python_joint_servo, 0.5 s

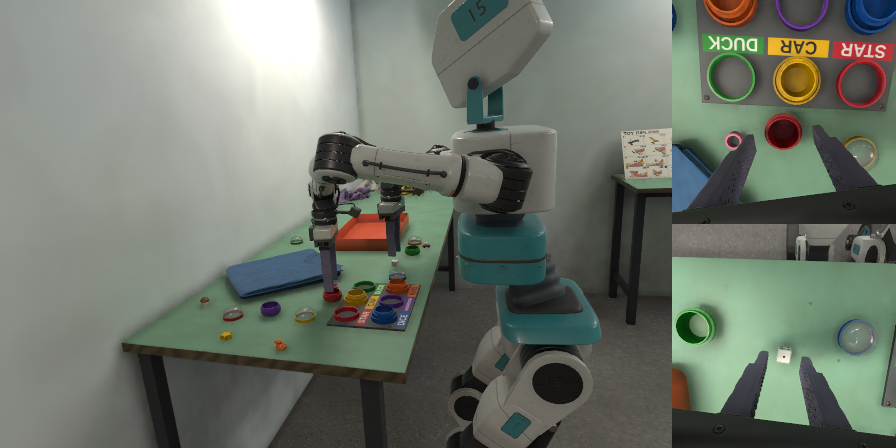R joints 79 62 -84 130 -96 91 -104, 345 -236 55, 0 0 -100, 14 99 0, 41. L joints 105 14 -115 87 -74 70 -103, 475 45 55, 0 0 -100, -17 99 0, 74. Torso joints 317. Base. Camera 104 1090 485, 30 -92 -24, -95 -29 -9
right.servo_j([1.377, 1.079, -1.458, 2.263, -1.682, 1.586, -1.818])
right.gripper.move(0.041)
left.servo_j([1.834, 0.243, -2.014, 1.526, -1.284, 1.218, -1.799])
left.gripper.move(0.074)
torso.move(0.317)
base.move(0.000, 0.000, 0.000)

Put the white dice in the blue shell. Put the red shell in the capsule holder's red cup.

right.servo_j([1.329, 1.075, -1.486, 2.253, -1.745, 1.545, -1.804])
left.servo_j([1.791, 0.231, -2.034, 1.513, -1.318, 1.183, -1.791])
